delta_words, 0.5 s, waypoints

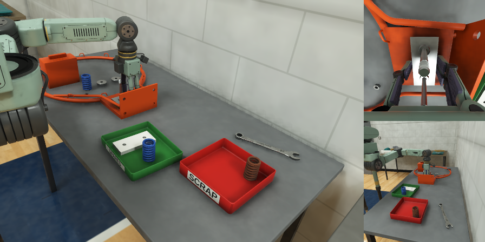R -166 489 932, 0 100 0, 67 0 -75, 56. Base. Camera 536, 4 54 84, 100 -7 0

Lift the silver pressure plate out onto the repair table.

R left 7 up 103 away 7 tipaway 0 close 10 B500500500
